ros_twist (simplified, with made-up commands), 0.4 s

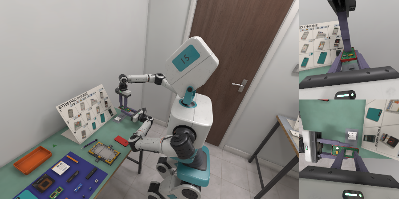R 582 -181 114, 0 0 -100, 98 -22 0, 39. L 569 -179 85, 98 -22 0, -22 -98 0, 47. Base. Camera 89 710 807, 24 -82 -51, -94 -33 9

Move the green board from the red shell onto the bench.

right_twist: {linear: {x: 0.000, y: 0.000, z: -0.013}, angular: {x: 0.00, y: 0.00, z: -0.02}}
right_gripper: {position: 0.035}
left_twist: {linear: {x: 0.000, y: 0.000, z: 0.000}, angular: {x: 0.00, y: 0.00, z: 0.00}}
left_gripper: {position: 0.037}
cmd_vel: {linear: {x: 0.000, y: 0.000}, angular: {z: 0.000}}
